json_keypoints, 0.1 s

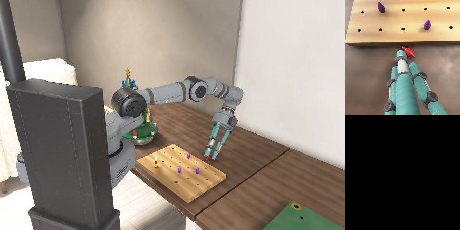R 410 -303 25, -69 17 -71, -14 92 35, 26. Base. Camera -592 -503 664, 85 32 -41, 36 -93 1
{"arm": {"points": [492.9, -323.1, 109.7, 413.4, -324.0, 17.0, 407.1, -281.6, 33.2]}, "base": [0.0, 0.0, 0.000]}

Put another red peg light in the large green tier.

{"arm": {"points": [492.5, -322.6, 106.0, 413.3, -323.8, 13.0, 407.0, -281.3, 29.2]}}
